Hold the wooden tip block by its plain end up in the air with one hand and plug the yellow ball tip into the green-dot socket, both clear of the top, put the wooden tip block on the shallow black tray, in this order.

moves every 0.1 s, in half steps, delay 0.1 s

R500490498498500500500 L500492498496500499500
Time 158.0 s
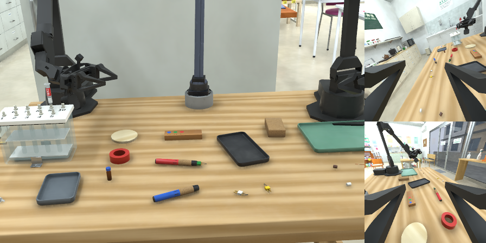C524 R449582510594508468470485406066 L594581478405508469474540588066

R511484498496500499500 L487496506488508498500
R525476497494500501500 L466500518475520493500
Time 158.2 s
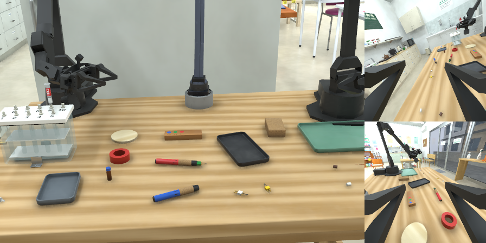C524 R449582510594509468470485406066 L593581478405508469475541588066

R549464500489500502500 L439506531458536486500
R567454501487498504500 L417514541443550480500
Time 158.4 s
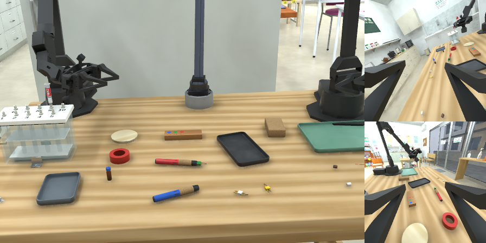C524 R452581510594509468470484406066 L589582481403508476483550585066

R580452499482498509500 L401520546433558477500
R583454494479496514500 L395526548430562474500
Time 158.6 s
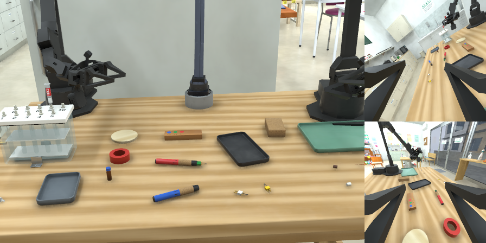C524 R458579511594511469471481406066 L582584485401511490500566575066

R576458485471494523500 L395530548428564473500
R564462478463492533492 L397532545426564473492
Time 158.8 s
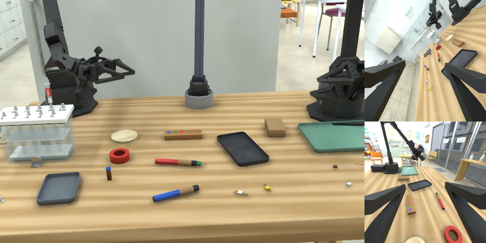C524 R465577510594515470474474407066 L573587489402519505518579559066

R551466471455490540500 L398532541426562473500
R543468468453490544492 L398530539426562473493
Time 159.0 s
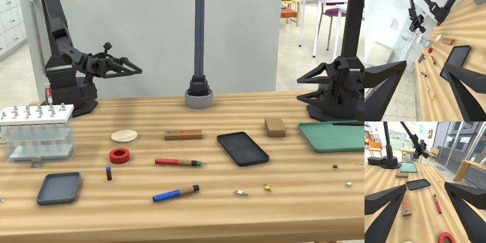C524 R469576508593523471481462410058 L565590493406528517533587537058

R539470467453488544500 L397528539426562473500
R536474464454488546500 L397526537424562473500
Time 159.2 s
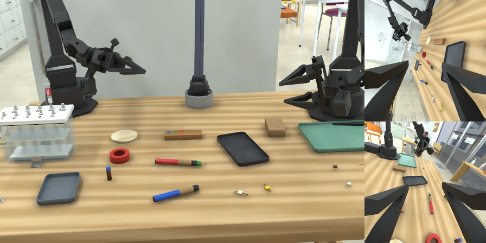C524 R472574506590531470489449415056 L557593497412540527544589512056

R534476464454488546500 L393526534424562473500
R534474462452488546500 L387524533422562474500
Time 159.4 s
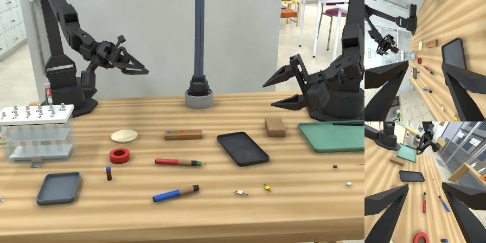C524 R475574503587539469500439421056 L548596500422553532552584486056

R536472464452488546500 L384524530422562474500
R536470464450488547500 L382522530421562476500
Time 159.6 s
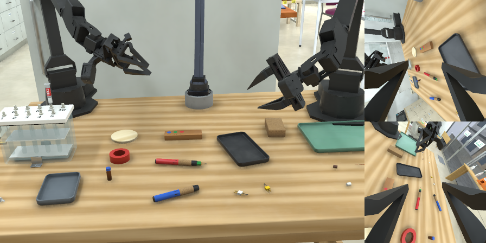C524 R477573501582547467511431429056 L540599503432566533553574460056

R536470464450488547500 L382520528423562477500
R534470462450486547500 L381518525423562477500
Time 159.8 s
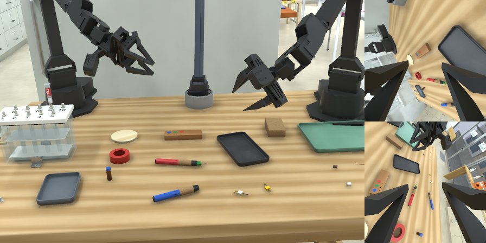C524 R480572498577553464523425438056 L530601506443577529548560436056

R532470460450486547500 L381514525423562475500
R531468459450486547500 L382510528423562475500
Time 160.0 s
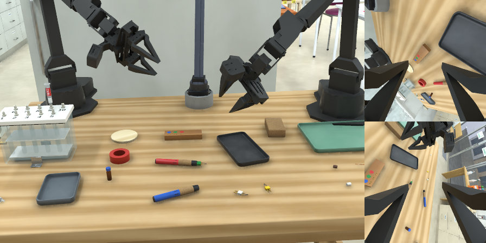C524 R483571495570558460535422448056 L521604509455587521540541418056

R530466461450486547500 L380508531423562477500
R532466463452486548500 L375510532423562477500
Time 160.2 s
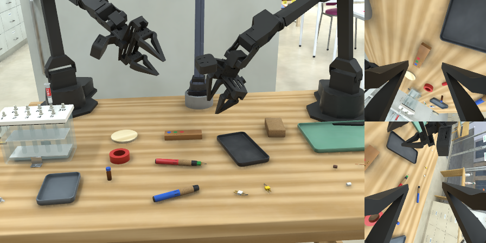C524 R485569492564562455547422459056 L512606511465593510527520406056

R531468465455488544500 L387520526433554481500
R529470469460490537500 L407534516450540486500
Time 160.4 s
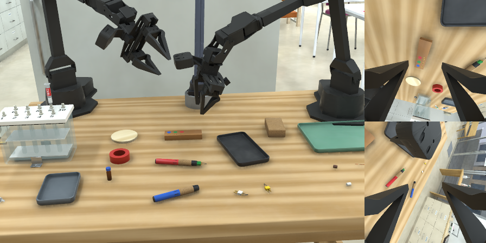C524 R487568490557565449559425470056 L503608515472596496511499401056

R522472474468492528500 L434538503467524493500
R516474481476494520500 L459530492482512498500
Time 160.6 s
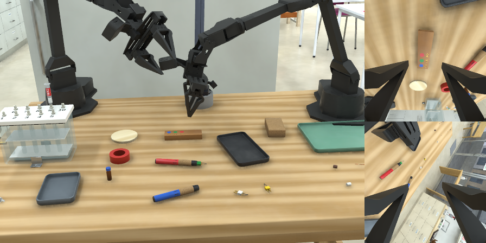C524 R489567488552565445567429478056 L497613516476596489502489401056

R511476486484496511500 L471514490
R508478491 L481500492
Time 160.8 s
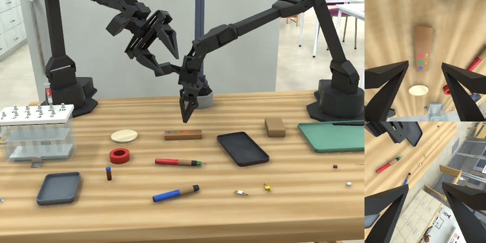C524 R490567487549565442570431482056 L496616515476596486500486401056

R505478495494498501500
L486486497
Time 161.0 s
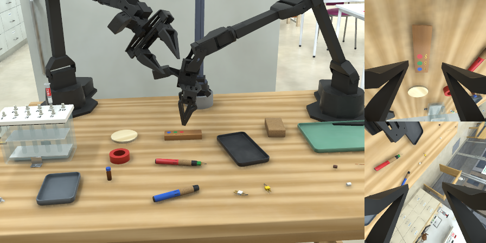C524 R490567486549565442571432483056 L495617515476596486500486401056

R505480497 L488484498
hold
